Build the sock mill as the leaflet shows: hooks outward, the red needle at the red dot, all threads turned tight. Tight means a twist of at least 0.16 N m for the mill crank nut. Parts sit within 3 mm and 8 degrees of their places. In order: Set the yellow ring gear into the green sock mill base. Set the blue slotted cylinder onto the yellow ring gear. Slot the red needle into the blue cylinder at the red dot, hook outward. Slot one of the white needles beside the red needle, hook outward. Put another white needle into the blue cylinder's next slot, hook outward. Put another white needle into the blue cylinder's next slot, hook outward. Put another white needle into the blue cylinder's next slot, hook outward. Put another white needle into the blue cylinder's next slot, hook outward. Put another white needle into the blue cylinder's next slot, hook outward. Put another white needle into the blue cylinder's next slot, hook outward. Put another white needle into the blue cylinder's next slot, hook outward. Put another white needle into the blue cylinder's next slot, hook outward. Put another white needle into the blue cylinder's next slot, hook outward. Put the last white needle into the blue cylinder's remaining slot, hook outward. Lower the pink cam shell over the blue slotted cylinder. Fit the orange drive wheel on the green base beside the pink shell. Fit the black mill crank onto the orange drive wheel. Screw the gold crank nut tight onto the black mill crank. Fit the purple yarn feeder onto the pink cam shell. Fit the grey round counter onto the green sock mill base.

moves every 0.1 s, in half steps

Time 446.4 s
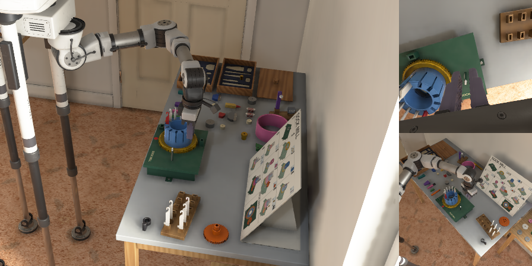C536 R505769612499600501482500402012e477714701

R500524374
R500524374498504499500
R499524375498506499500
R499526375
R500526377498504499503
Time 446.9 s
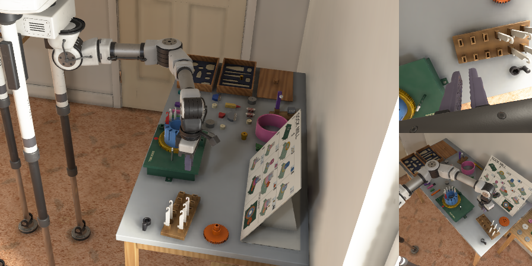C536 R505776578500600500477500403012e483716669

R499526381498504499500
R499528399500504500500
R500532432
R501528464498502499500
R502514489
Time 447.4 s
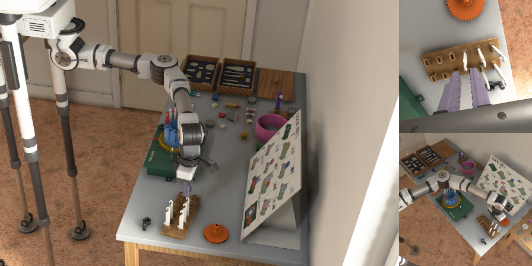C536 R504783559499600500475500403015e480720645

hold
hold
hold
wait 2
R502510501
R502520501
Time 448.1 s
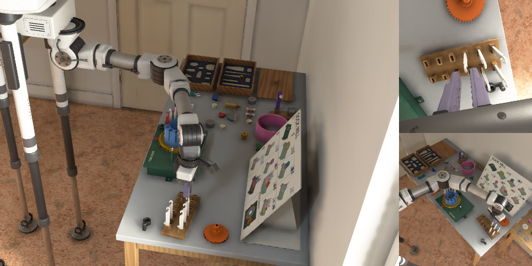C536 R505784559500600500474500403015e480721645

R501532498
R501538498
R500534500
R502524501e500520497
R500514500
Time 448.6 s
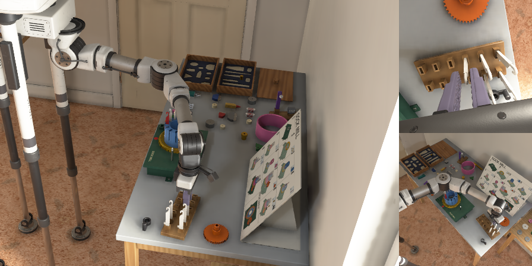C536 R505792559500600500474500403015e479726645

hold
hold
R502498501500500500484
hold
R501500498
hold
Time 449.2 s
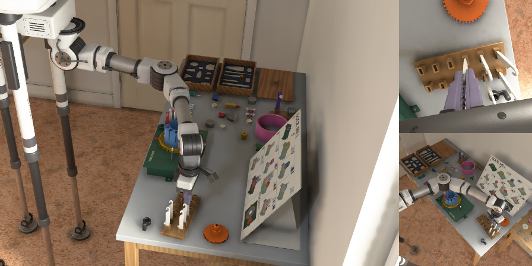C536 R505792559500600500474500403004e479726645

hold
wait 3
R500480500
R499458504500496500500
R499444526500476500500
R498442551500454500500
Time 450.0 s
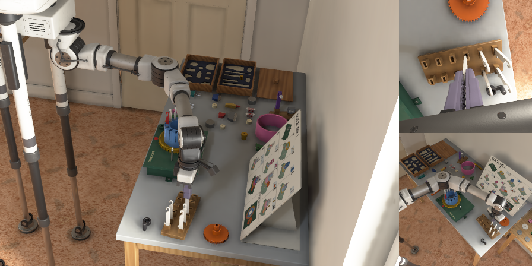C536 R505785561500600500482500402004e480722648

R499448578500432500500
R499460594502416501500
R498466601500408503500
R497470602500406503500
R497470602502406501500
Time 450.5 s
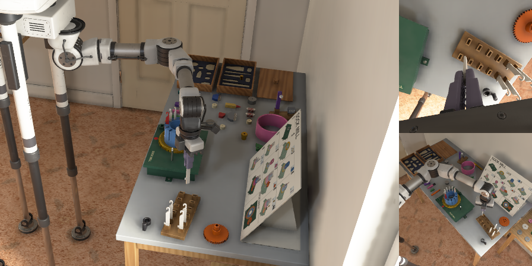C536 R504774585500600500555500416004e483716673

R498470601502406501500
R498470601502406501500e483486594
R498472601502408501500
R498472601500408500500
R498470601500406500500
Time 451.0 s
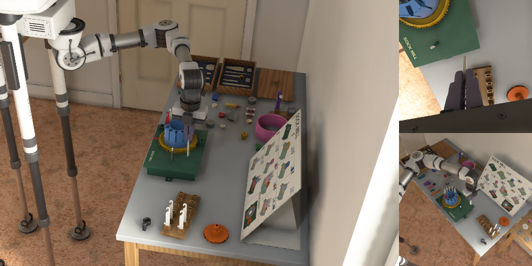C536 R503766613500600500599500488004e477711699

R496470600502406501500
R496470600502408501500
R499476599500408500500
R499484594500414500500
R498502567502438501500
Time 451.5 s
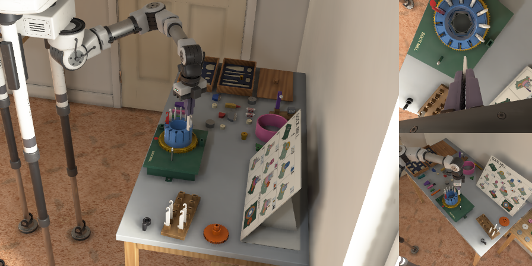C536 R502759640500600500574500567004e465704721

R499518538502462501500
R500516516500482500500
R500506506
hold
hold
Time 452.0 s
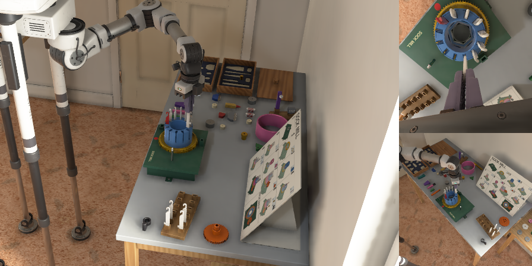C536 R502761645500600500561500579004e462704725

hold
R500504500
R500508500498502499500
R500512500
R499512502
R500510500
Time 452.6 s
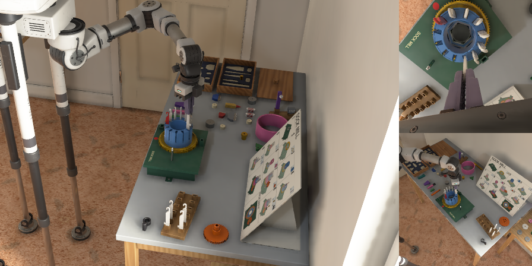C536 R502764645500600500562500578004e461706725

R500510500
R498512499
R498512499
R500512500
R500512500
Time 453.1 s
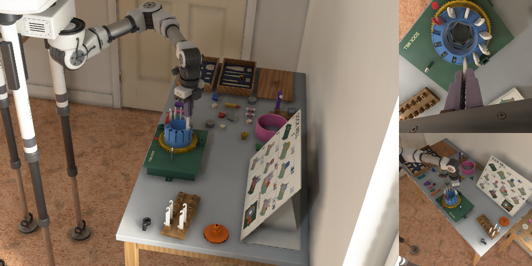C536 R502767645500600500562500578004e462707725

R500512500
R500510500
R500510500
R500512500
R500512500
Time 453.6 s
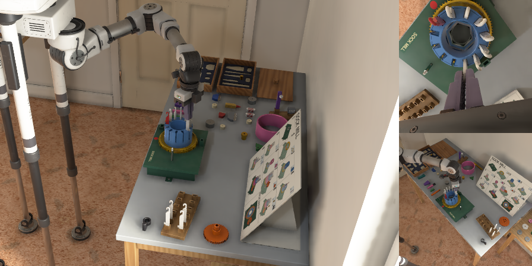C536 R502770645500600500562500578004e462709726

R502512501
R502512501
R500510500
R500510500
R500512500
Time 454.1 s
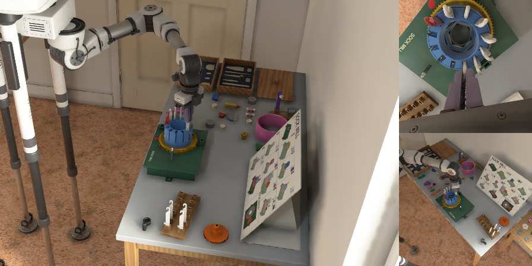C536 R502773645501600500562500578004e462710726

R500512500
R500512500
hold
R500502500
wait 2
R500500500500500500510
R500500500500500500506
hold
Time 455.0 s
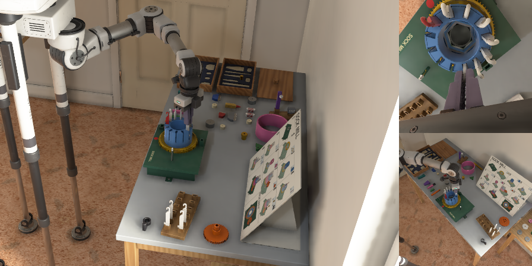C536 R502775645500600500562500578004e462711726

hold
hold
hold
R500492500e501502498
R500470500e499494502
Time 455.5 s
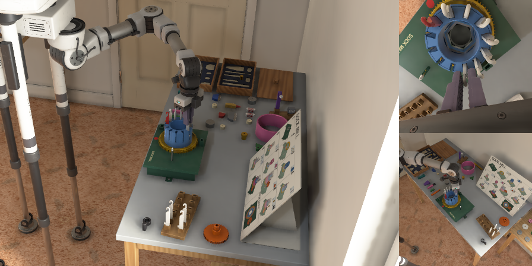C536 R502774645500600500562500578009e462711726

R499452492500508500500
R496448468500528500500
R492462438500552500505
R489486411501574498500
R488508397501588498500
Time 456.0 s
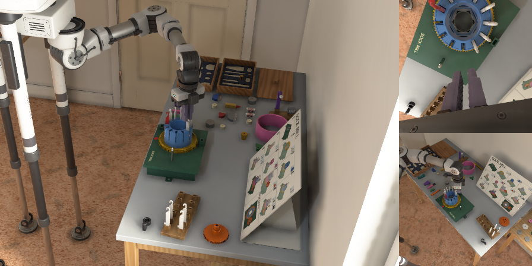C536 R501764636501600499581500558009e468708717

R487518392500592500500
R486520393500592500500
R488522395500592500500
R488522395500594500500
R486520393500594500500
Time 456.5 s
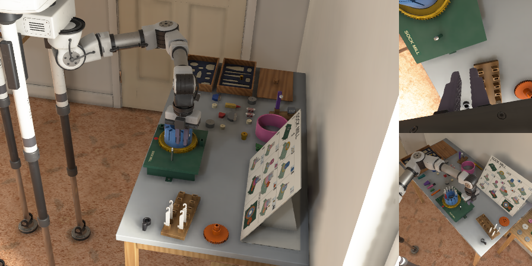C536 R497770604500600500595500468014e479712692

R486520393500592500500
R488520395498592499500
R489520393498594499500
R487520392498594499500
R486522393500592500500
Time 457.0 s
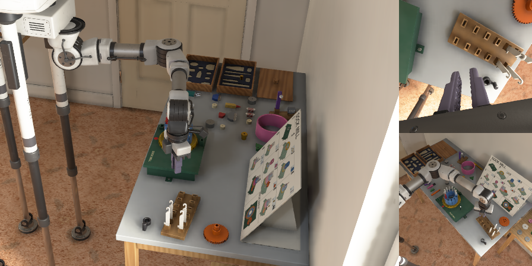C536 R494775575500600500536500407014e483716664

R488524397500590500500
R489526409498580499500
R491530437498556499500
R497526466498532499500
R500514487
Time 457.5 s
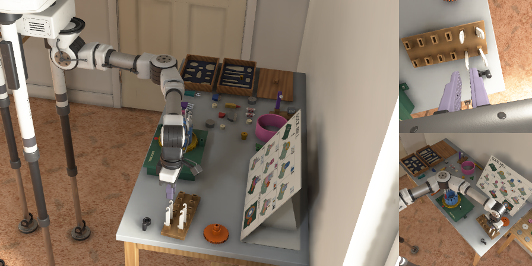C536 R492783554500600500476500403014e479720643

hold
hold
hold
R502500501500500500500
hold
R500506500
